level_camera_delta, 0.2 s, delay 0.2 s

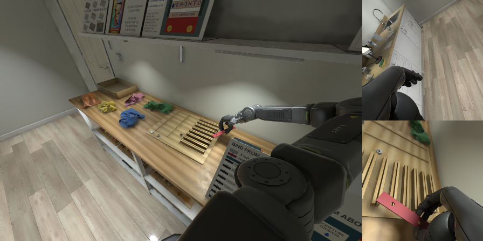R 270 518 548, 0 100 0, -51 0 86, 18, tips 15 30 124, 24 63 125, 6 63 125, -10 42 56, -22 42 51. L -474 278 -138, 0 100 0, 96 0 -29, 96, tips 15 12 123, 21 -106 124, 4 -106 125, -13 -107 122, -28 -104 102. Base. Head -43 39. Camera 622, 0 62 78, 100 0 0

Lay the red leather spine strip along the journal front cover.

R526501455500466499485t501512497i499495499m500494498r500500500l500500500 L500500500 B500500500 E501500
